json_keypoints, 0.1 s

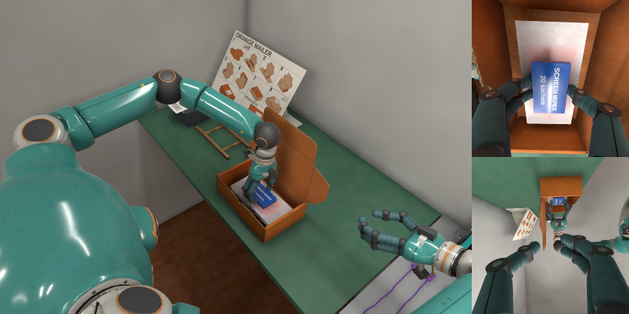R 587 -297 240, -1 94 -34, -100 -1 0, 32, tips 0 -25 146, 12 24 147, -12 24 147. L 540 18 57, 1 -1 -100, 100 0 1, 49, tips 0 33 145, 12 -33 146, -12 -33 147. Base. Camera 84 -443 840, 43 57 -70, 81 -59 2
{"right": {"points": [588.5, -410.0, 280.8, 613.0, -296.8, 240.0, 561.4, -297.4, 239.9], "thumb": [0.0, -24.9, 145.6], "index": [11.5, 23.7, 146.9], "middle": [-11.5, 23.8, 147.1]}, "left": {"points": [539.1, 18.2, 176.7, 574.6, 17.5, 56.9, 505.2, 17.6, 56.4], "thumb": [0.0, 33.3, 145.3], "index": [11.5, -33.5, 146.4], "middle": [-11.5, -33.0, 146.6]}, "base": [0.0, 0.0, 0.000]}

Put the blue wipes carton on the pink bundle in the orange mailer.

{"right": {"points": [588.3, -410.1, 280.7, 612.8, -297.0, 240.0, 561.2, -297.6, 239.9], "thumb": [0.0, -25.0, 145.5], "index": [11.5, 23.3, 146.8], "middle": [-11.5, 23.9, 147.0]}, "left": {"points": [538.9, 18.3, 171.7, 567.2, 17.5, 51.9, 512.7, 17.6, 51.5], "thumb": [0.0, 19.8, 142.0], "index": [11.5, -22.6, 144.6], "middle": [-11.5, -21.1, 144.6]}, "base": [-0.1, 0.0, 0.000]}
